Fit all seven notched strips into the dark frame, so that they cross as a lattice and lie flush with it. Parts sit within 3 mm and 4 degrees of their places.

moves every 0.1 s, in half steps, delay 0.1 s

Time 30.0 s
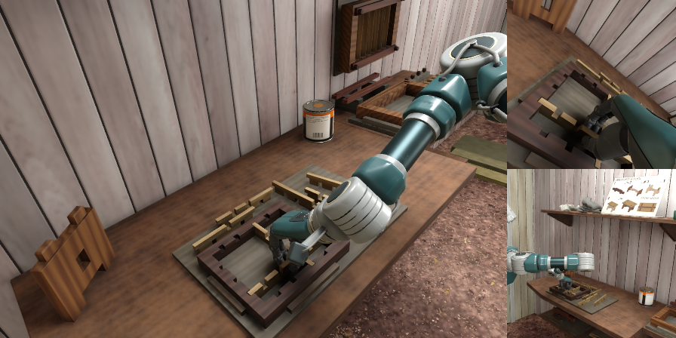C532 R507627361495600504433494574006t515537624i524558625m507558625r490542556l478542551e588550388

Rt500499500i500502500m500502500
Rt500498500i500502500m500502500
Rt500498500i500503500m500503500
Rt500497500
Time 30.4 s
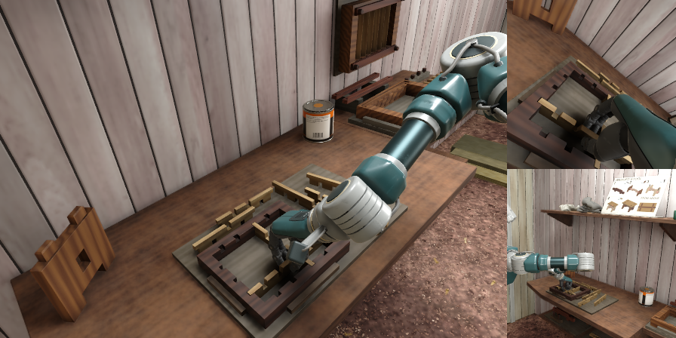C532 R507627361495600504433494574010t515535625i524560625m507560625r490542556l478542551e588550388

Rt500497500m500501500r500498503l500499501
R500496498r500498506l501498505
R502472498r500499505l500498504e510482498
R500442498r500500503l501498504e520470497
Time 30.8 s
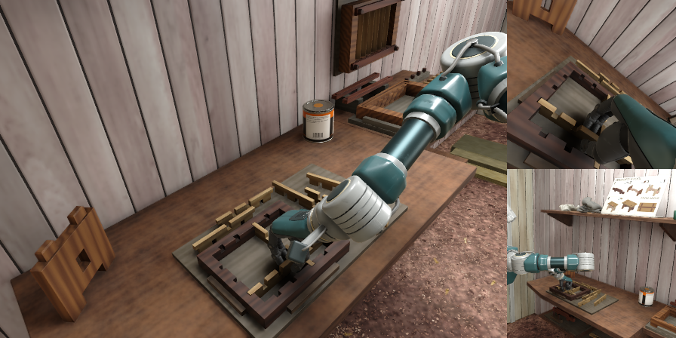C532 R507626361495600504433494574015t515532625i524562625m507562625r490540560l478540554e588550388

R492434510m500501500r500500502l501498503e522470495
R483444529r500500502l501499503e522476495
R468462554500502500500r500500502e516482497
R457474570500504500500r500500502e502486498
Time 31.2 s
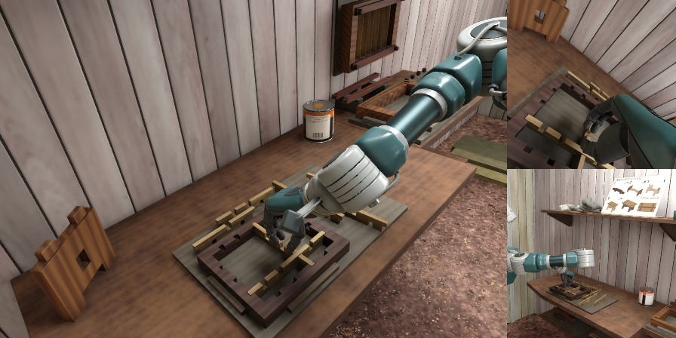C532 R505615365495600504433494574016t515532625i524562625m507562625r490540563l479538558e592544387

R450486584r500500502l500501501
R446494593502502500500r500500502
R444502597502504500500l500501501
R444508595
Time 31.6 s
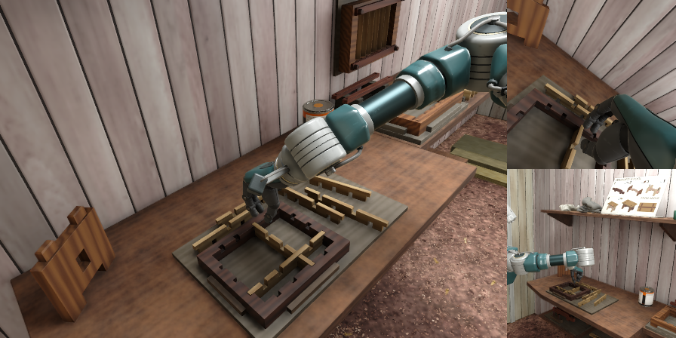C532 R496613381496600504434494575016t515532625i524562625m507563625r490540565l479539559e590542387

R448512586
R455514576502502502500e462500500
R465522560e464502500
R474526541502502502500e472512501
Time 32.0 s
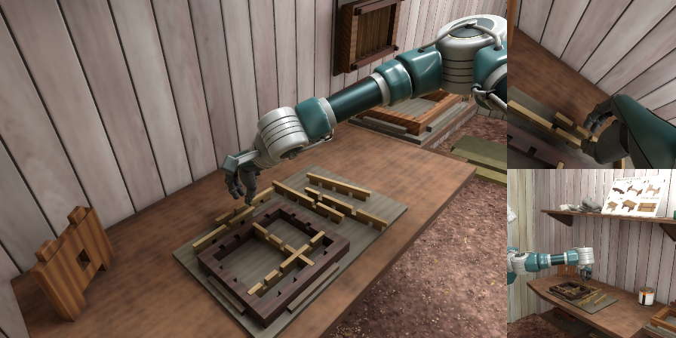C532 R485616401496600504436494576016t515532625i524562625m507563625r490540566l478539559e583543387

R487520521e480514501
R496508508
hold
hold
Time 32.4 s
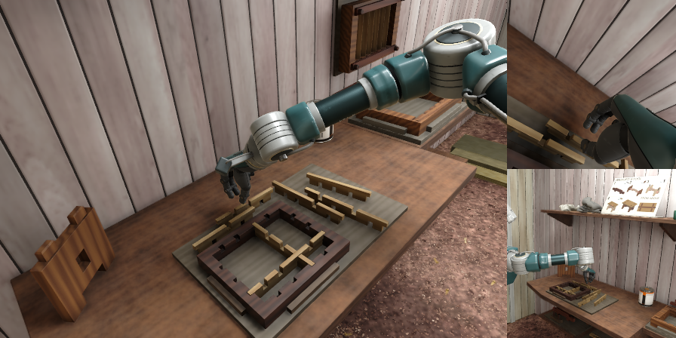C532 R482619406495600505436493577016t515532625i524562625m507563625r490540566l478539559e579544388

R500498496
hold
hold
R500498496
hold
R500498496
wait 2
R500512496
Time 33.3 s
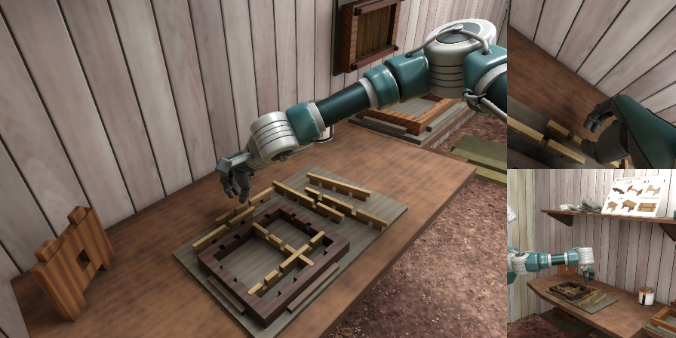C532 R482619405495600505436493577016t515532625i524562625m507563625r490540566l478539559e579544388

R500524496
R502528496
R502522498
R500516498
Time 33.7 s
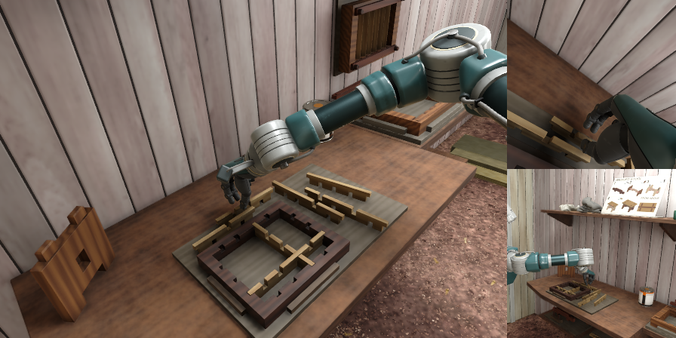C532 R482623405495600505436493577016t515532625i524562625m507563625r490540566l478539559e578546388

R498514500
R496512502
R496510502t500504500i500497500m500497500
R498506500t500506500i500495500m500495500
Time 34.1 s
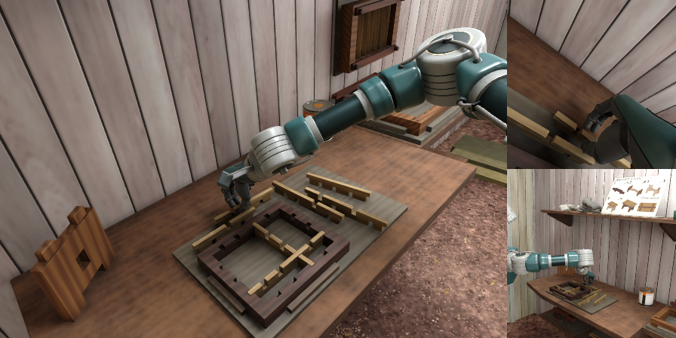C532 R482626406495600505436493577016t515532625i524562625m507563625r490540566l478539559e577547388

R500504500i500495500
R502502498t500506500i500494500m500495500
R504502496t500500499i499499500m500495500
Rt501504499i499497499m499499500
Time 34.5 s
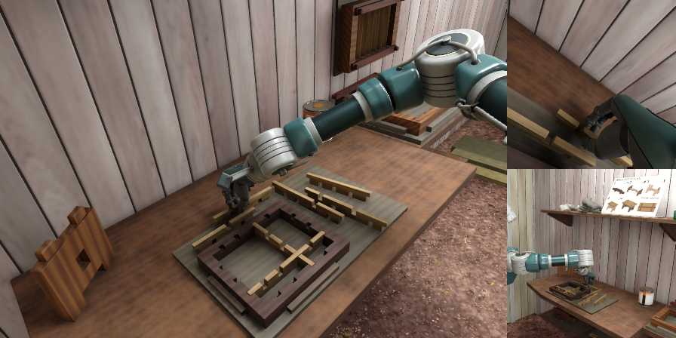C532 R481627406495600505436493577007t515536625i525558626m507558626r490540566l478539559e577548388

R502502496t501509497i499495498m499498498r500500499l500500499
Rt502515495i499494497m499496497r500500497l501500497
Rt502515495i499493497m500494497
Rr500500497l501501497
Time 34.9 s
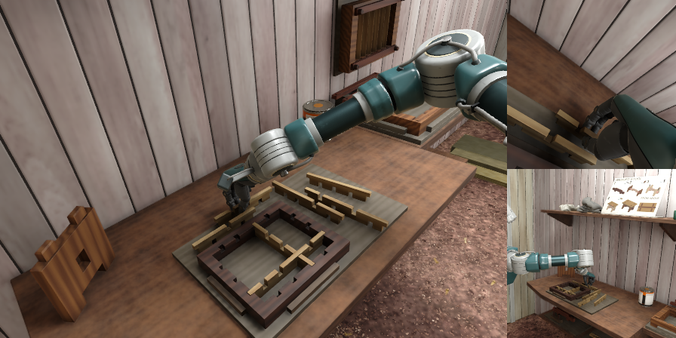C532 R482627406495600505436493577006t515537625i524557626m506557625r490540565l478539558e577548388

R500492498r500500497l501501498
R500482498l500500498
R500458498i498493498r500500497l500500498
R502432496
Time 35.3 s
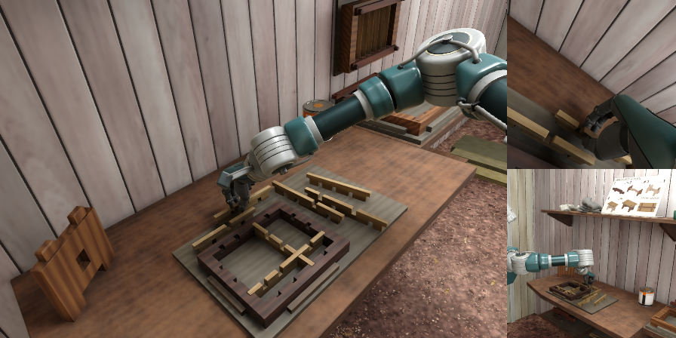C532 R482626406495600505436493577005t515537624i524557625m507557625r490540561l479540555e577548388

R502422490500506500500r500501497l500501498
R501434480500516500500
R500454466500532500500
R502470452500546500500r500501498l500501498e458476492
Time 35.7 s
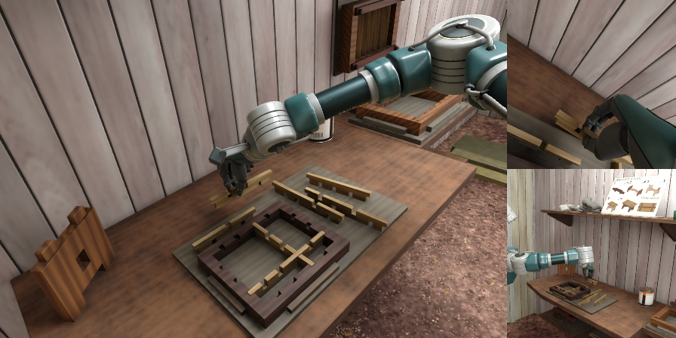C532 R482612403495600505442493581005t515537624i524557626m507557625r490541558l478541553e579543387

R503482440500556500500
R505488432500562500500
R505494428498566500500t501513496r500501499
R505498428498568500500
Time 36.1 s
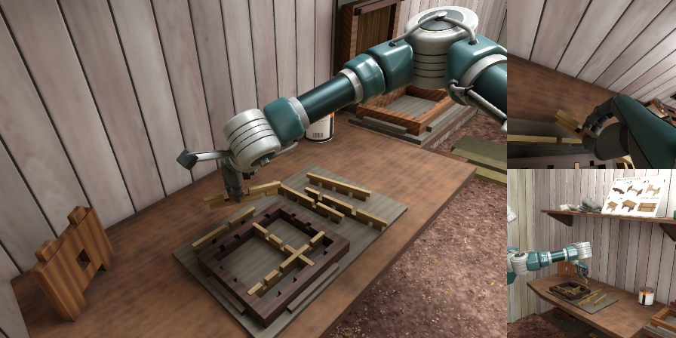C532 R483608392497600507478493597005t515537624i524557626m507557625r490542556l478542551e569539385

R505504428498570500500
R503506428500570500500e410506468
R503510428500568500500e414486460
R505512426500568500500e416468450
